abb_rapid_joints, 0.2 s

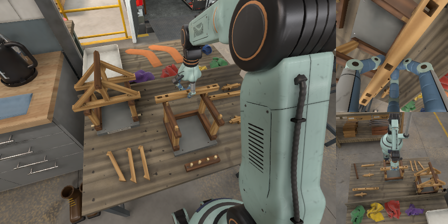R joints 5 24 93 0 59 -5, 496 -45 1019, -5 0 -100, 100 -1 -5, 17, tips 0 -23 147, 8 11 142, -7 11 142. Torso joints 283. Base. Head -17 53. Camera 43 188 1526, 58 -18 -80, -30 -96 0
MoveAbsJ [5.1,23.6,92.7,0.4,59.0,-4.9], vmax, fine, tool0;
g_MoveTo 17.3;
Set_thumb [0.0,-23.3,146.6];
Set_index [7.8,11.1,141.8];
Set_middle [-7.1,11.0,142.0];
Set_torso [282.9];
Set_base [0.0,0.0,0.0];
Set_head [-17.2,52.7];

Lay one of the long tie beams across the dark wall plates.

MoveAbsJ [4.9,24.8,91.6,0.0,60.3,-5.1], vmax, fine, tool0;
g_MoveTo 2.7;
Set_thumb [0.0,-4.5,138.3];
Set_index [1.8,-0.8,135.8];
Set_middle [-1.0,-0.9,136.0];
Set_base [-0.1,0.2,0.0];
Set_head [-17.1,52.7];
